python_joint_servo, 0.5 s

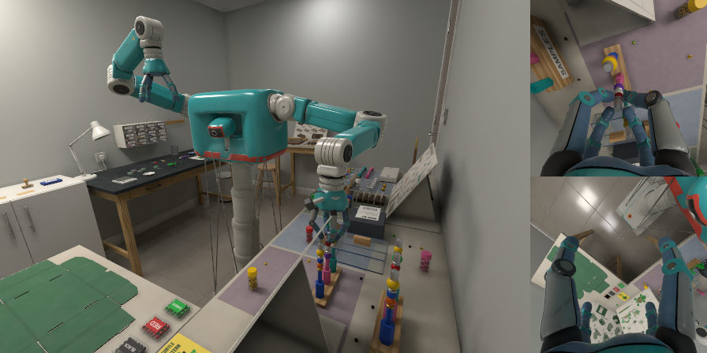R joints 105 35 -49 95 114 -115 2, 350 -60 517, 0 0 -100, 0 100 0, 126, tips 0 -73 123, 72 0 123, 0 72 123, -72 0 123. L joints 9 78 -13 95 -102 83 -50, 377 561 159, 6 0 -100, 50 -87 4, 21, tips 0 17 123, 17 0 123, 0 -18 123, -17 0 123. Torso joints 543. Base. Camera 935 734 496, -80 -52 -29, -53 85 -5
right.servo_j([1.836, 0.611, -0.854, 1.656, 1.982, -2.006, 0.029])
right.gripper.move(0.126)
right.move_thumb(0.000, -0.073, 0.123)
right.move_index(0.072, 0.000, 0.123)
right.move_middle(0.000, 0.072, 0.123)
right.move_ring(-0.072, 0.000, 0.123)
left.servo_j([0.151, 1.367, -0.226, 1.663, -1.784, 1.444, -0.869])
left.gripper.move(0.021)
left.move_thumb(0.000, 0.017, 0.123)
left.move_index(0.017, 0.000, 0.123)
left.move_middle(0.000, -0.018, 0.123)
left.move_ring(-0.017, 0.000, 0.123)
torso.move(0.543)
base.move(0.000, 0.000, 0.000)

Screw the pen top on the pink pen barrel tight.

right.servo_j([1.837, 0.611, -0.854, 1.654, 1.982, -2.007, 0.028])
left.servo_j([0.131, 1.306, -0.145, 1.661, -1.834, 1.513, 0.152])
left.gripper.move(0.022)
left.move_middle(0.000, -0.018, 0.124)
left.move_ring(-0.018, 0.000, 0.123)
